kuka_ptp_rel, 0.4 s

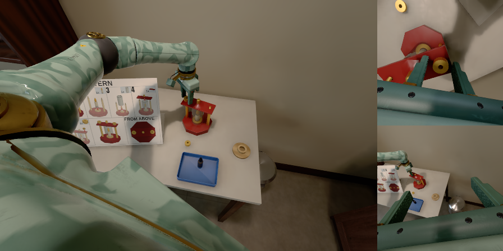R joints 86 67 -30 129 -106 92 -10, 374 -202 1448, 62 60 -50, 74 -67 11, 110. L joints 75 45 -94 65 110 -84 24, 527 376 958, -1 0 -100, 36 93 0, 44. Torso joints 458. Base. Head 37 53. Camera 91 44 1487, 48 36 -80, 60 -80 0

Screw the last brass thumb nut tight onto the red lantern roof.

R: PTP_REL {A1 0.02, A2 0.02, A3 0.03, A4 0.06, A5 0.02, A6 0.02, A7 0.05}
L: PTP_REL {A1 1.52, A2 1.11, A3 0.06, A4 2.19, A5 0.87, A6 -1.93, A7 1.92}
